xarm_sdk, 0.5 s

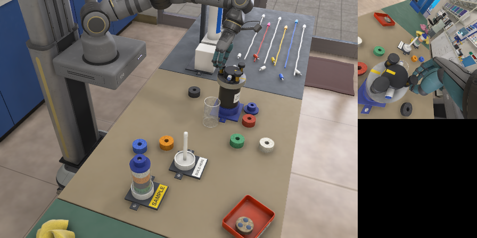R 563 7 201, 0 0 -100, -34 -94 0, 20, tips 8 23 104, 19 56 106, 3 54 106. Base. Camera 783 -994 830, -27 70 -66, 93 37 1
arm.set_servo_cartesian([563.1, 6.8, 200.9, 179.8, 0.0, -19.6])
arm.set_gripper_position(207)
arm.move_thumb(8.4, 22.6, 103.7)
arm.move_index(18.6, 55.9, 105.8)
arm.move_middle(2.9, 53.8, 105.6)
base.move(0.0, 0.0, 0.0)

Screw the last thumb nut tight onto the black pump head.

arm.set_servo_cartesian([562.9, 7.6, 200.7, 179.9, 0.1, -19.5])
arm.set_gripper_position(569)
arm.move_thumb(11.5, 6.5, 104.7)
arm.move_index(17.8, 72.7, 104.8)
arm.move_middle(3.9, 73.6, 105.5)
base.move(-0.1, 0.1, 0.0)
